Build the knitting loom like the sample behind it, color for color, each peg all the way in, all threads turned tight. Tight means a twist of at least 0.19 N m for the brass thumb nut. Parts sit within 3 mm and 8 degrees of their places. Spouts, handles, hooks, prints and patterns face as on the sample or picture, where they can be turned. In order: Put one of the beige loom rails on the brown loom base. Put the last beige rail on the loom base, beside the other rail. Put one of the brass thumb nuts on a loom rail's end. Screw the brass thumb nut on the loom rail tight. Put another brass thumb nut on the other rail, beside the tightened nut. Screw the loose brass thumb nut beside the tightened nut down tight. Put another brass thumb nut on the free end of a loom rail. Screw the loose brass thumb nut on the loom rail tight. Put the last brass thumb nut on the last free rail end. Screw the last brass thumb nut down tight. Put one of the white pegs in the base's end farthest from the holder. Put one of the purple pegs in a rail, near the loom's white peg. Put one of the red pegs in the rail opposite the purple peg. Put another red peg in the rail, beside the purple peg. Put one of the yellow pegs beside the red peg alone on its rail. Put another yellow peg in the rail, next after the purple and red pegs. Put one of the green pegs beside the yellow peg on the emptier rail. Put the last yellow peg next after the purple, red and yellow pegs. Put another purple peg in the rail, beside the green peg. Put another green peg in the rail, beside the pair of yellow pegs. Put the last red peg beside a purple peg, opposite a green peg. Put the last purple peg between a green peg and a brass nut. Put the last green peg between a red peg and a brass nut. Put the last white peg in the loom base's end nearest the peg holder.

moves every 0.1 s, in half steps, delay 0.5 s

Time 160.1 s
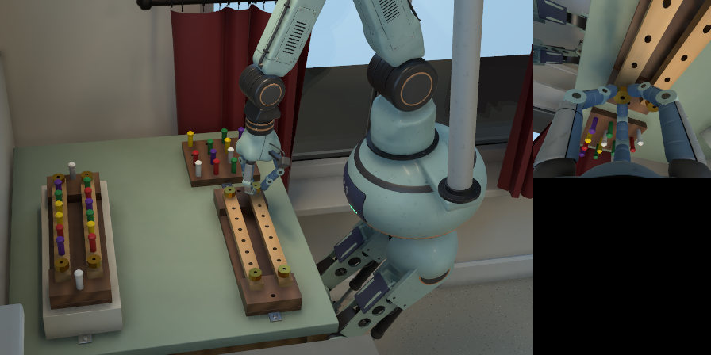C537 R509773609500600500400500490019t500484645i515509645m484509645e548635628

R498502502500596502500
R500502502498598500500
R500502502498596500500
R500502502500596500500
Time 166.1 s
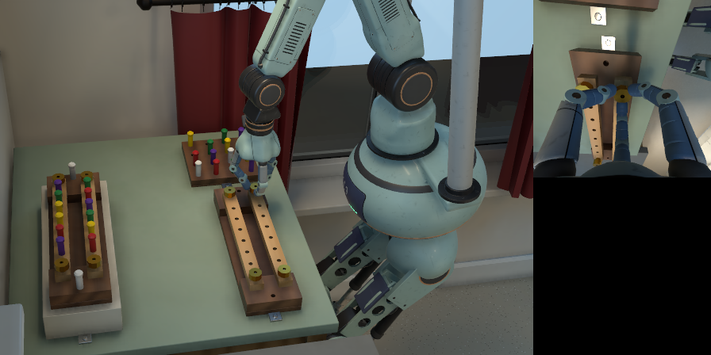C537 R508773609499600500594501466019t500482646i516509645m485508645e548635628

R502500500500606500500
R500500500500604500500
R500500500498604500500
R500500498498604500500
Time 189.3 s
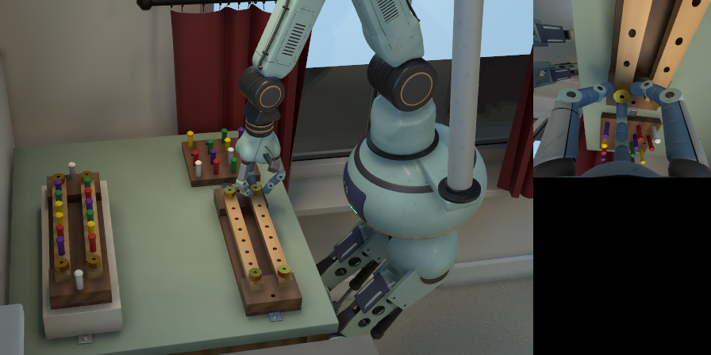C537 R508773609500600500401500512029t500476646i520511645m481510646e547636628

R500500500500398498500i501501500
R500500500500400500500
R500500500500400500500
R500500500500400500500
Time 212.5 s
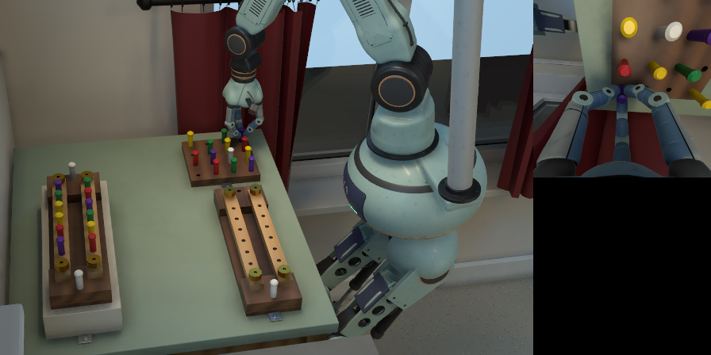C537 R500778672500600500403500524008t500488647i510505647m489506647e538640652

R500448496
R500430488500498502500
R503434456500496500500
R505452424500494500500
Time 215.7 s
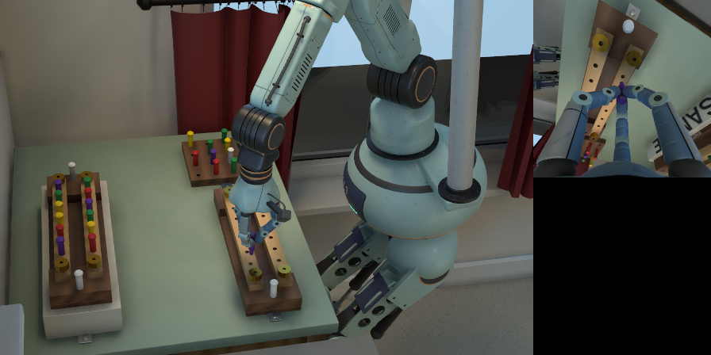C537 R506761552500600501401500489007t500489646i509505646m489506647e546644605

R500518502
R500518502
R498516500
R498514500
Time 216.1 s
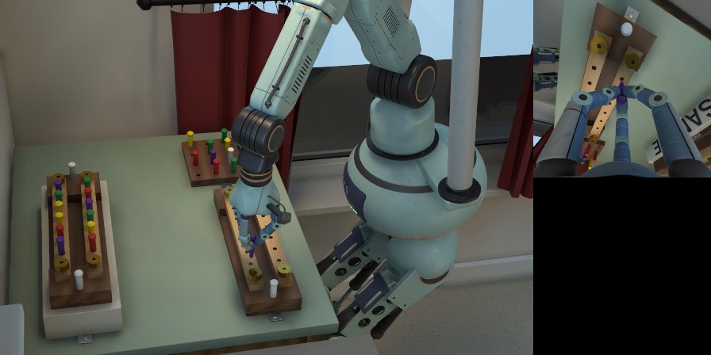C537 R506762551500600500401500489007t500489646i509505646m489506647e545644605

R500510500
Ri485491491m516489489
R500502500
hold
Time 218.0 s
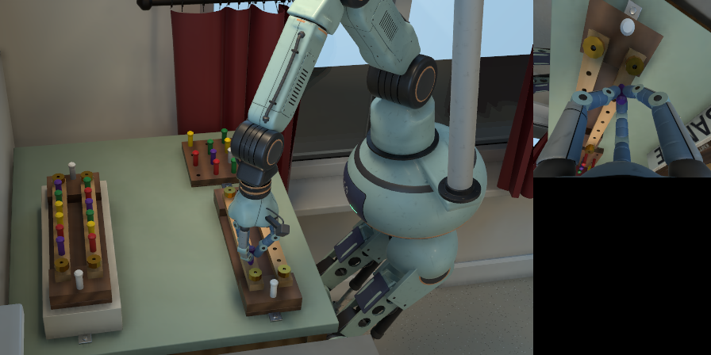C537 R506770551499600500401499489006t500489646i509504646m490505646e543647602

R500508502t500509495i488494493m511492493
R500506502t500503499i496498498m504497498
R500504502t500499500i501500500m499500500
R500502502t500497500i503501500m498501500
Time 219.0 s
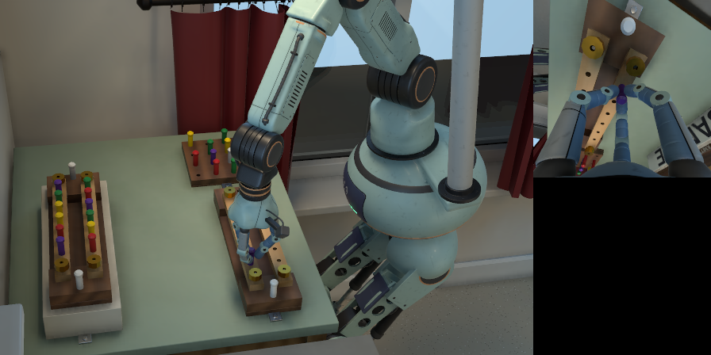C537 R506771551500600500401500489012t500486646i512505647m488506646e542648601

R475502599502478500500i499500500
R475506601500476500500
R475508601500476500500
R475508599502476500500
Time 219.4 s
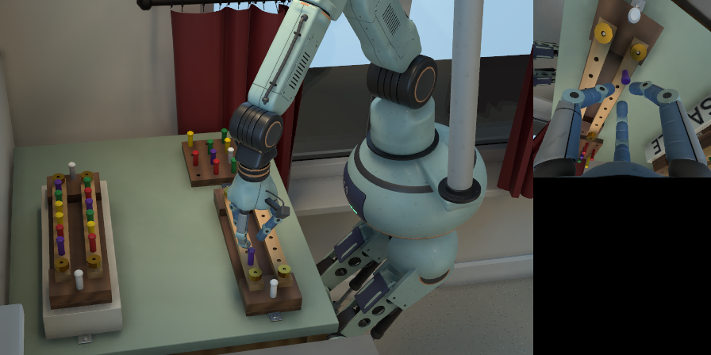C537 R505761556499600499401499484025t500479646i518510647m482510646e545643607

R477508599502476500500
R477508601502476500500
R475510599502476500500
R475510599502476500500
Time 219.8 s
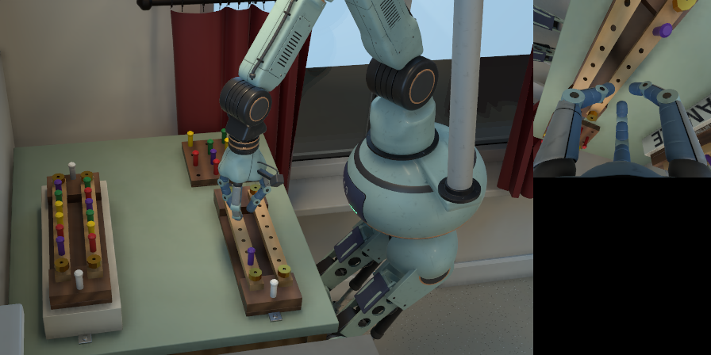C537 R500762578500600499405499468025t500479646i518510647m482510646e546639617

R475508601502476500500
R475508599502478502500
R477508595502478502500
R479510589502478500500
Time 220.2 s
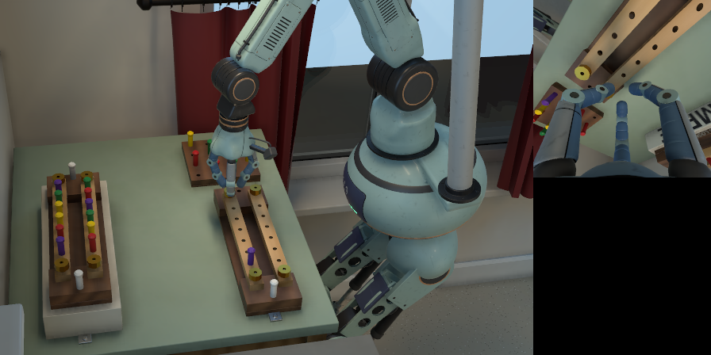C537 R495764599500600499413500451025t500479646i518510647m482510646e546637625

R482512573502482500500
R488514552500488500500
R493512532500492500500
R495512518
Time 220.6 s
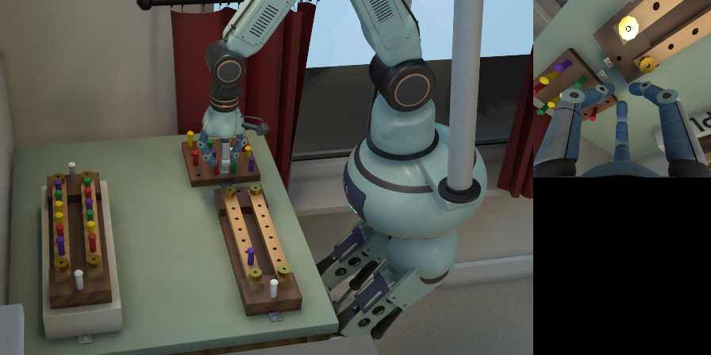C537 R490765619500600500421499438025t500479646i518510647m482510646e544637632

R498510506
R500506500
hold
hold
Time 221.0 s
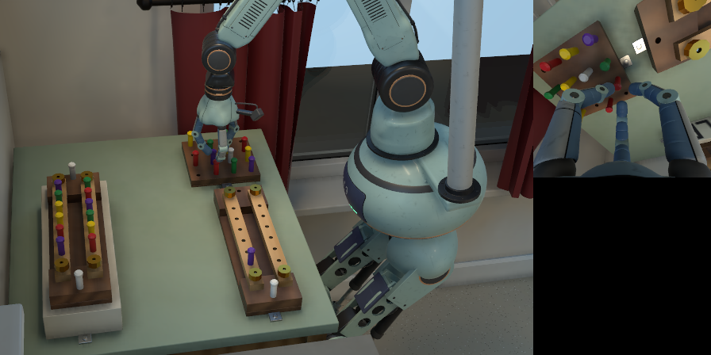C537 R486768635500600499430499428025t500479646i518510647m482510646e541638637

hold
R500510500
R500522500
R500528500502500502500
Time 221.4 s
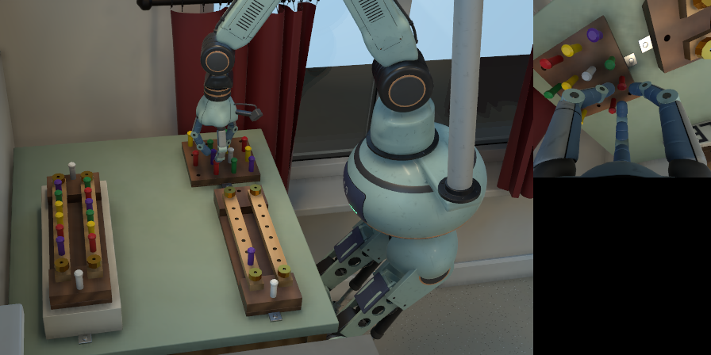C537 R486770637500600500431500428025t500479646i518510647m482510646e539639637

R502526500t500505500i495498500m504498500
R502524500
R500518500t500505500i495497500
R500512500t500505500i495497500m504498500
Rt500505500i495497500m504498500
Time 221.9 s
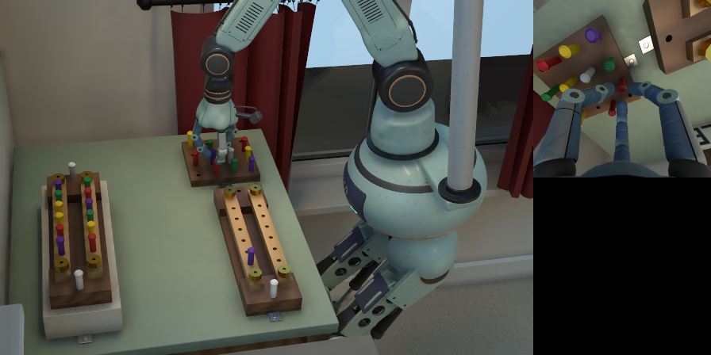C537 R486772637500600500431500428025t500479646i518510647m482510646e537640637

Rt500505500i495497500
Rt500501500i499499499m501500500
Rt500505497i493496495m506496496
Rt500509494i487492491m512493492
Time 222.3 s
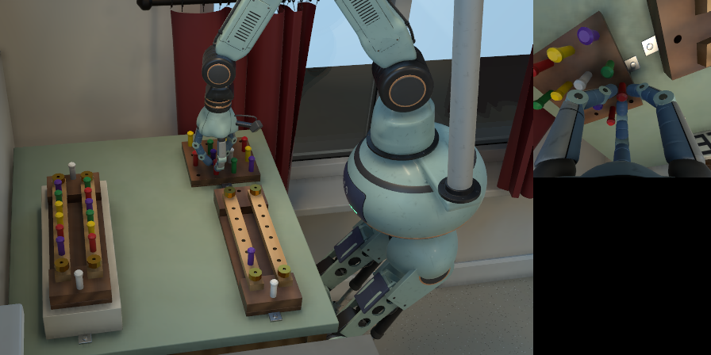C537 R486777637499600501431500428016t500484646i513508647m486508646e534642637

Rt500513493i483490489m516491490
Ri484491490
R500496500
R500484500t500511494
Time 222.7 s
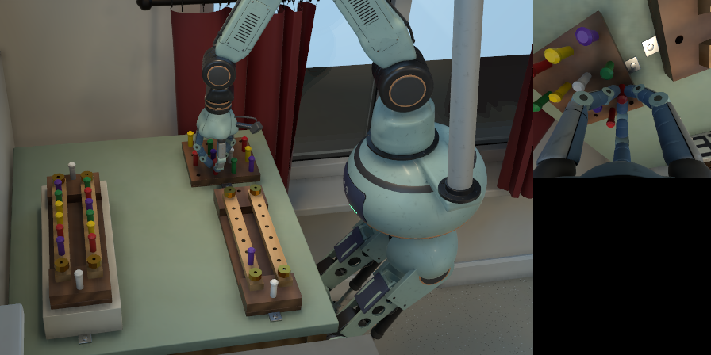C537 R486778637499600501431500428010t500488647i510506648m488507647e534643637

R500468500
R504446492
R509430478500504500500
R522442449500510500500
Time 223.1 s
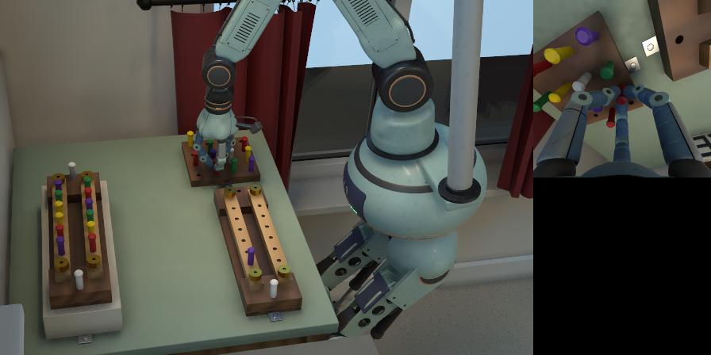C537 R486778637499600501431500428007t500489646i509505646m489506645e534643637

R533462421500514498500
R539478407500516498500
R541488401498518500500
R543494399498518500500
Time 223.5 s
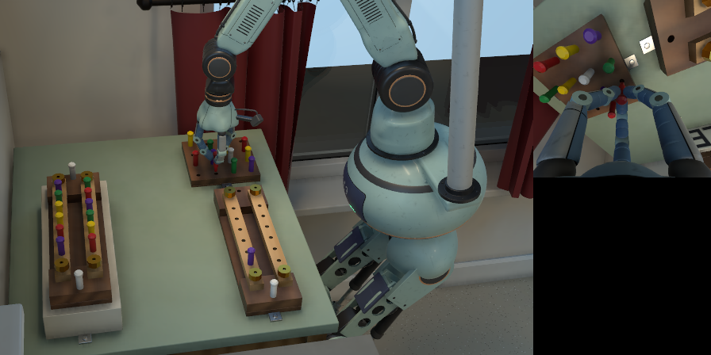C537 R486773637499600501431500428007t500489646i509505646m489506645e539639637

R543494399498518498500
R543494399498518498500
R543494399498518500500
R543494399498518500500
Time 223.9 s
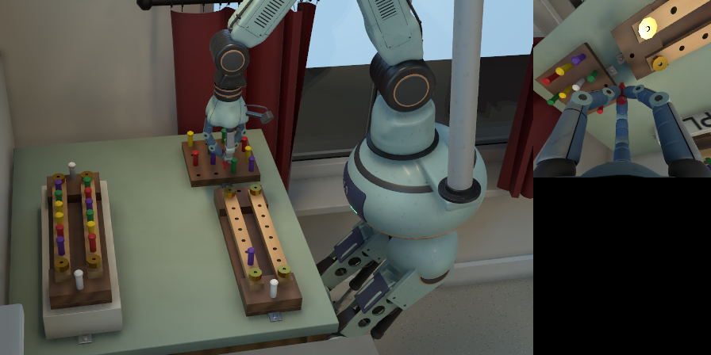C537 R491762624499600501426500433007t500489646i509505646m489506645e549634633

R543494401498518500500
R543494401498518498500
R541494401498518498500
R541496401498518500500
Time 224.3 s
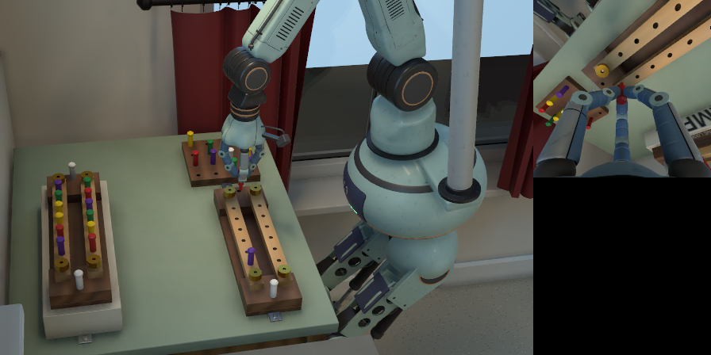C537 R502760600499600501416500445007t500489646i509505646m489506645e553633628

R539500405498518500500
R532510425498514498500
R522520447498510498500
R513522470
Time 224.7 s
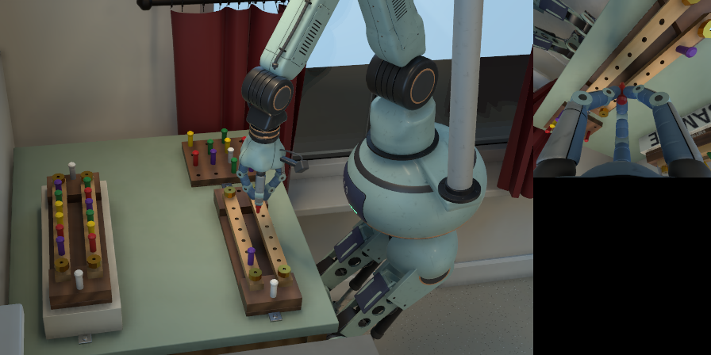C537 R511758578499600501410499457007t500489646i509505646m489506645e554634622

R506518488498502500500
R502512498
R500508500
hold
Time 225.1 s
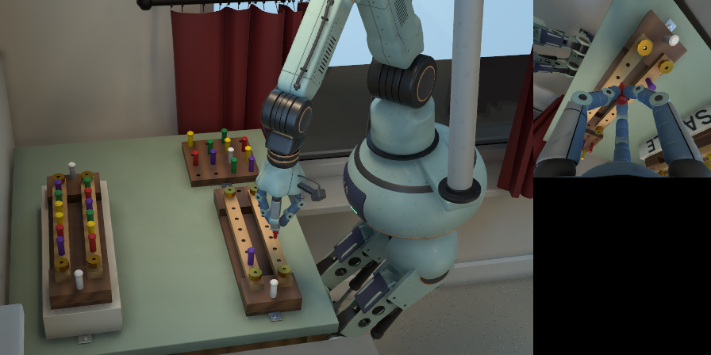C537 R519758558499600501405499469007t500489646i509505646m489506645e553637612

hold
hold
R500508500
R498518498
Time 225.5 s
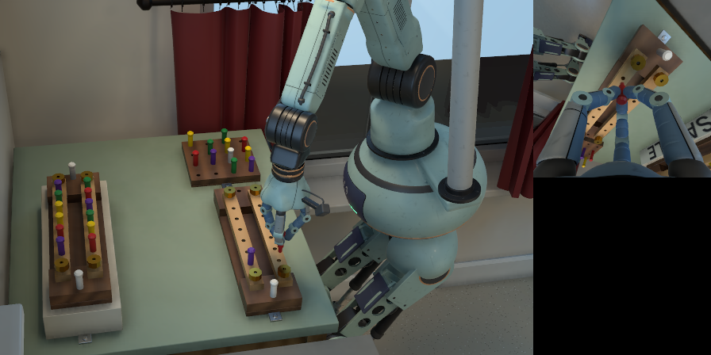C537 R521762554499600500404499471007t500489646i509505646m489506645e552639608

R498520498
R500516498
R500512500
R500510500
hold
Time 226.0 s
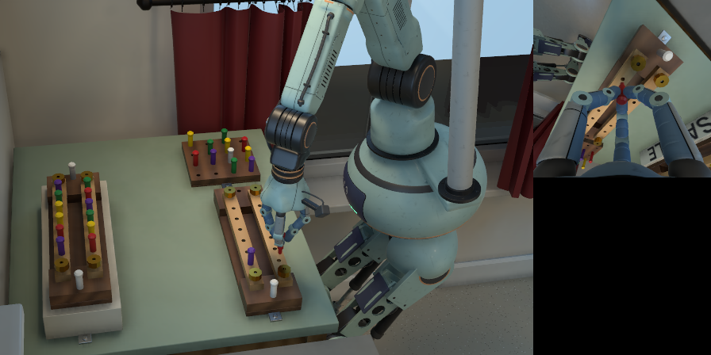C537 R521763554499600500404499471007t500489646i509505646m489506645e552640608

hold
hold
R500502500t500512494i486491491
R500506500
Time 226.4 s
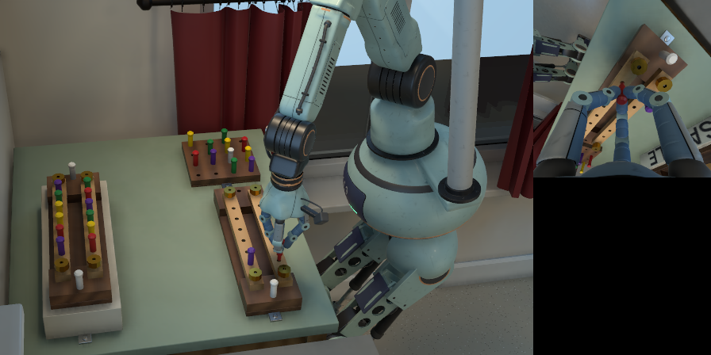C537 R521767554499600500404499471007t500489646i509505646m489506645e550641606

R500508500
R500512500
R500514500
R500514500
R500514502
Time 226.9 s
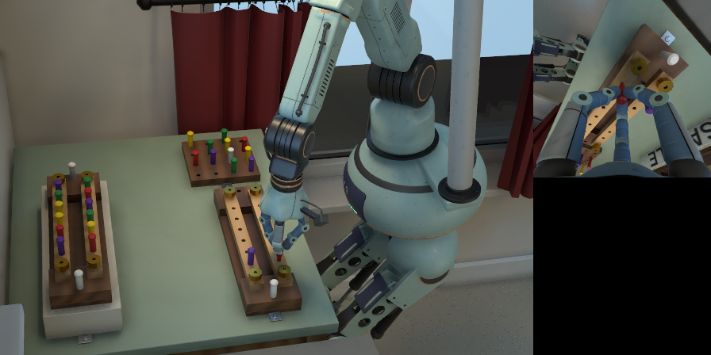C537 R521767554499600500404499471007t500489646i509505646m489506645e550642605

R500516502
R500518500
R500518500
R500514500
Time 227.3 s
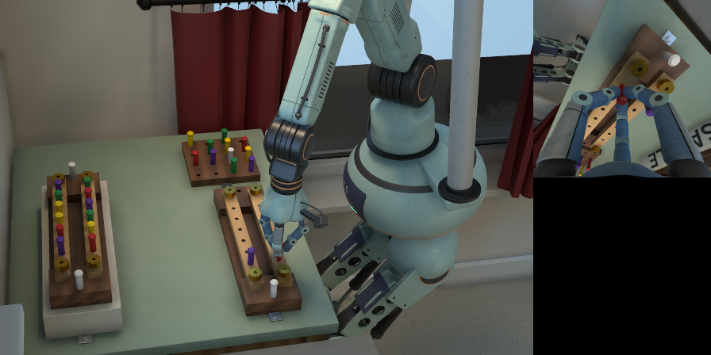C537 R521769554499600500404499471007t500489646i509505646m489506645e549642605

R500512502
hold
hold
R500508500t500506497i492496496m507496496
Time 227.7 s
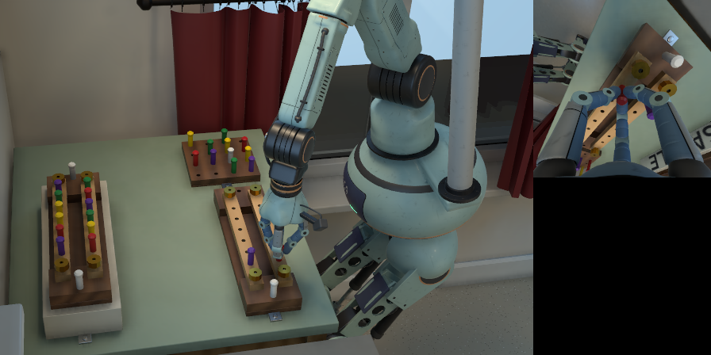C537 R521771554499600500404499471007t500489646i509505646m489506645e549643604

R500504500t500501500i499500500m501500500
Rt500498500i502501500m498501500
R500502502t500496500i504502500m497502500
R500488502t500493500i507504500m494503500
R500472502t500493500i508504500m494504501
R498452510i505503500m497502501
R495440526502502500500
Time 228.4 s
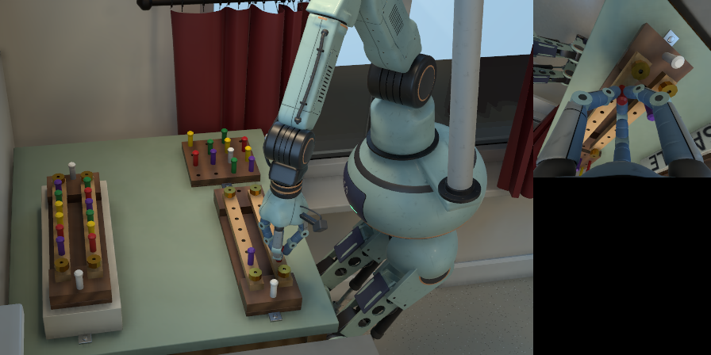C537 R521771554499600500404499471008t500489646i509506646m488507645e549643604

R490454558502504500500
R485480587500504500500
R481496599500504500500
R481504601500504500500
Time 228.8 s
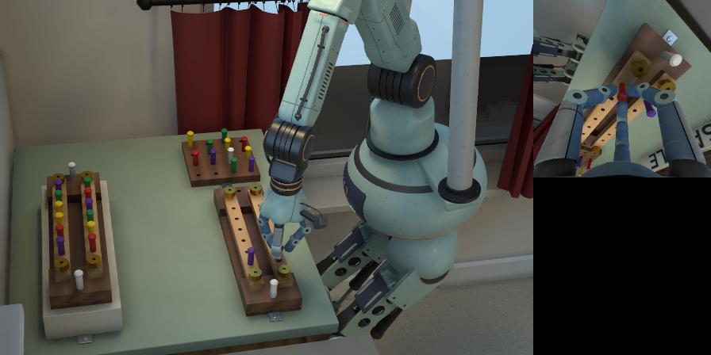C537 R520768554499600500404499471021t500482646i516509646m483510646e550642605

R483508601502506500500
R483510601502506500500
R483510603502504500500
R481508603502504500500
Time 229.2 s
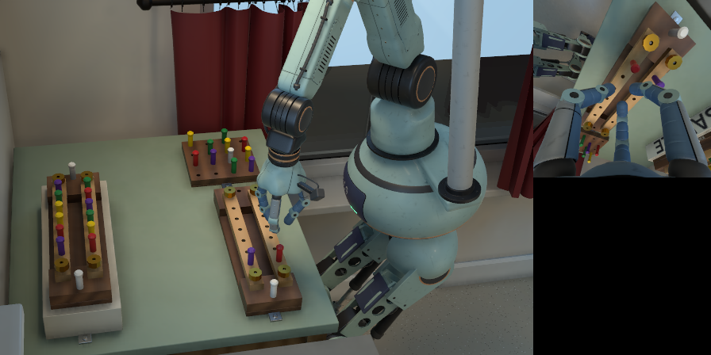C537 R519759566499600500404499473025t500480646i518510646m482510646e554636616

R481508601502504500500
R481508601502506500500
R481508601
R481508601502504500500
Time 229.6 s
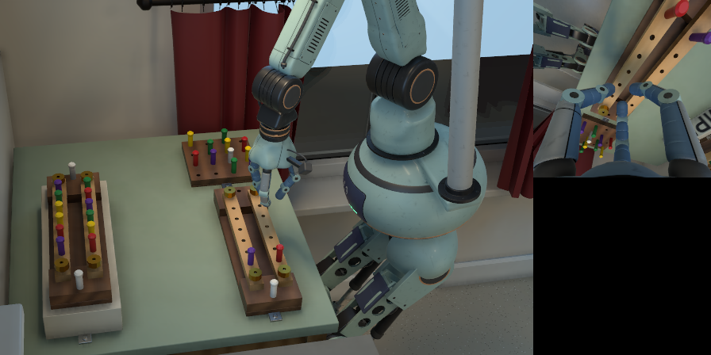C537 R515761588499600500403499477025t500480646i518510646m482510646e557632626

R483510603502506500500
R481510603502506500500
R481508601502504500500
R481508601502504500500
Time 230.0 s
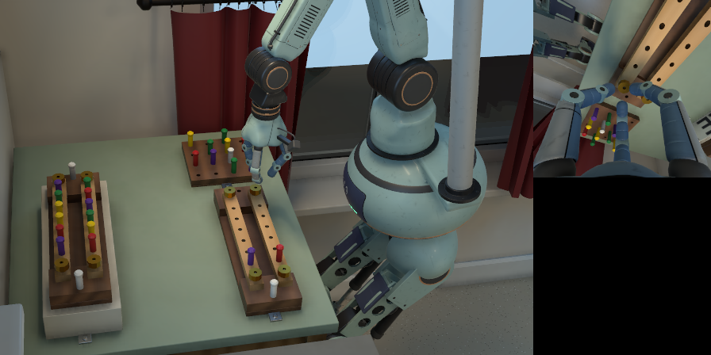C537 R511762607500600500402500480025t500480646i518510646m482510646e558631633

R481510599502504502500
R481510595502504502500
R487512576502504500500
R490514554
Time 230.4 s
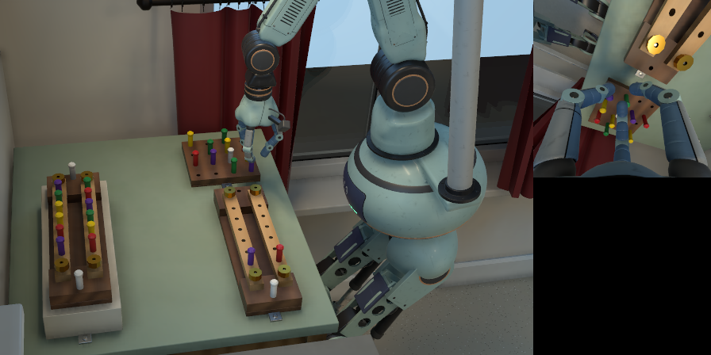C537 R507764632500600499401500484025t500480646i518510646m482510646e557631637

R493514532502502500500
R495512518
R498508508
R498506502
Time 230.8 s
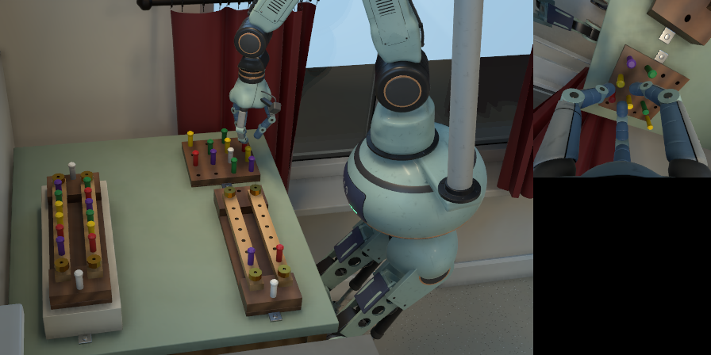C537 R504766653499600499401499487025t500480646i518510646m482510646e552633642

R500504500
hold
hold
hold
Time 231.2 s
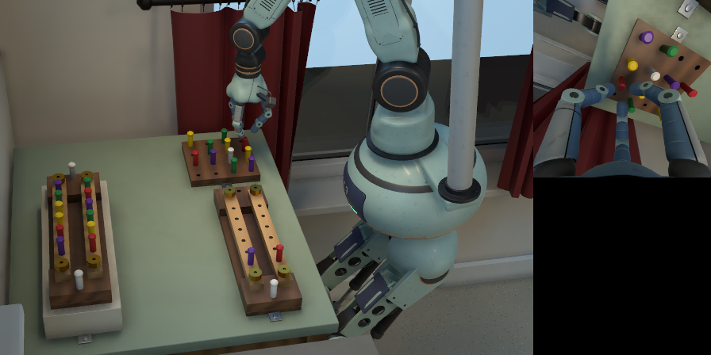C537 R502769661500600500401500489025t500480646i518510646m482510646e548635645

R500510498
R500520498
R500526500
R500528500t500504500i497498500m504498500
